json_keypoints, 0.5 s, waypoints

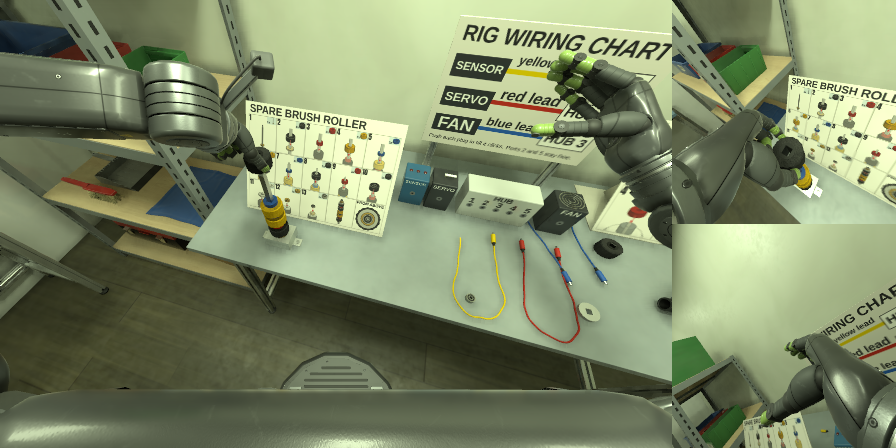R 411 -298 438, 46 89 0, 82 -42 39, 96, tips 15 -12 123, 21 106 124, 4 106 125, -13 107 122, -28 104 102. L 456 156 292, 21 -28 -93, -80 -60 0, 32, tips 16 -14 125, 15 -75 126, 6 -45 63, -10 -43 56, -22 -42 51. Base. Head 0 54. Camera 64 -1 619, 58 0 -81, 0 -100 0
{"right": {"points": [355.9, -405.1, 437.8, 363.5, -274.0, 414.9, 458.4, -322.8, 460.3], "thumb": [15.0, -12.0, 123.1], "index": [21.1, 105.6, 124.2], "middle": [4.0, 106.2, 125.3], "ring": [-12.5, 106.7, 121.6], "little": [-28.1, 104.4, 102.2]}, "left": {"points": [430.0, 189.7, 404.4, 435.0, 140.1, 292.2, 476.4, 170.9, 292.4], "thumb": [15.6, -13.5, 124.6], "index": [15.4, -75.0, 125.5], "middle": [6.3, -45.3, 62.6], "ring": [-9.8, -42.6, 56.1], "little": [-21.8, -42.0, 50.7]}, "base": [0.0, 0.0, 0.000], "head": [0.001, 0.949]}

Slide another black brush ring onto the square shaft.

{"right": {"points": [355.8, -405.0, 437.9, 363.3, -273.9, 414.9, 458.2, -322.7, 460.5], "thumb": [14.9, -11.9, 123.1]}, "left": {"points": [429.8, 189.5, 361.3, 440.9, 144.4, 249.1, 470.1, 166.1, 249.2], "thumb": [16.6, -26.4, 123.4], "index": [16.0, -62.5, 123.5], "middle": [6.4, -44.6, 63.1], "ring": [-9.9, -42.8, 56.1], "little": [-21.4, -42.0, 50.6]}, "head": [-0.002, 0.947]}
